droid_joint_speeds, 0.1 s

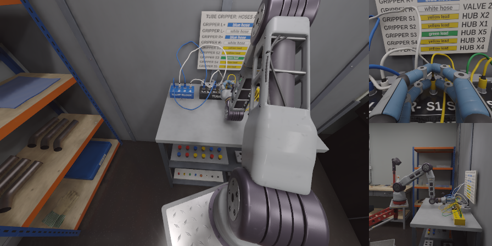R joints 30 51 125 -9 -91 91, 880 -301 92, 93 -36 8, -36 -93 -1, 0, tips 18 -2 146, 18 8 145, -18 17 144, -18 -6 144. Torso joints 410. Camera 287 166 500, 64 -20 -74, -30 -95 0

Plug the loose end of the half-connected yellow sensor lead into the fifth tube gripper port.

[0.00, 0.00, 0.00, 0.00, 0.00, 0.00, 1.00, -0.009, -0.270, 0.110, 0.000, 0.280, 0.140, 0.000, 0.240, 0.120, 0.000, -0.280, 0.140, 0.000]
